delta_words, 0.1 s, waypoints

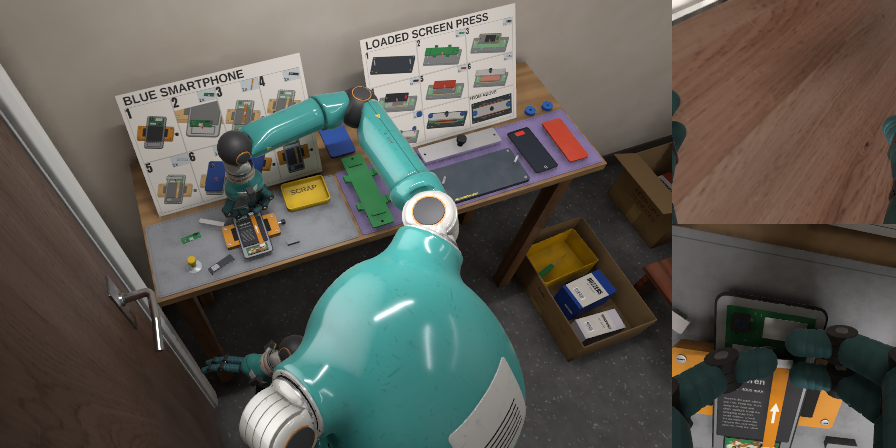R -200 1076 725, 0 100 1, 84 -1 54, 5, tips 0 -13 129, 12 9 130, -12 10 131. L -246 1309 376, -70 71 -11, 67 59 -45, 126, tips 0 75 145, 12 -74 147, -12 -74 147. Base. Camera 1903, 1 84 54, 100 -1 0

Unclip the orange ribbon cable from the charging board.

R up 4 tipaway 0 close 5t500503499i500499499m500496498 L right 0 tipaway 0 B500500500
